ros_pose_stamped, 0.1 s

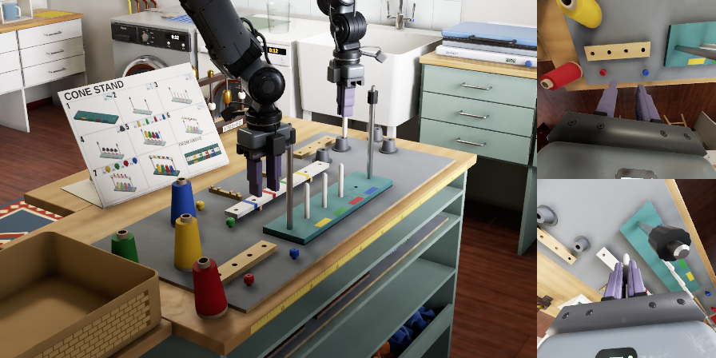R 286 -167 200, 1 0 -100, -87 50 0, 11. L 181 318 185, 0 0 -100, -25 -97 0, 33. Base. Camera -615 1397 742, 55 -75 -37, -81 -59 -1
right_pose: {position: {x: 0.2865, y: -0.1673, z: 0.1999}, orientation: {x: -0.500, y: 0.866, z: 0.000, w: 0.003}}
right_gripper: {position: 0.0108}
left_pose: {position: {x: 0.1811, y: 0.3183, z: 0.1853}, orientation: {x: 0.992, y: -0.126, z: 0.001, w: 0.002}}
left_gripper: {position: 0.0332}
base: {forward: 0.0000, left: 0.0000, turn_left: 0.000}

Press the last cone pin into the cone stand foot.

right_pose: {position: {x: 0.2480, y: -0.1388, z: 0.1969}, orientation: {x: -0.500, y: 0.866, z: 0.000, w: 0.002}}
right_gripper: {position: 0.0000}
left_pose: {position: {x: 0.1812, y: 0.3186, z: 0.1855}, orientation: {x: 0.992, y: -0.126, z: 0.001, w: 0.002}}
base: {forward: -0.0001, left: -0.0002, turn_left: 0.000}
